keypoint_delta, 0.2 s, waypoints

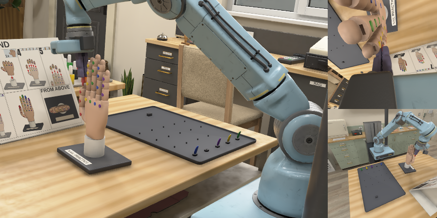R -191 243 1153, 16 98 -13, -76 3 -65, 1. Base. Camera 466, 3 27 96, 100 -10 0

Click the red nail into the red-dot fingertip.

R500506500497500497503500503 B500500500
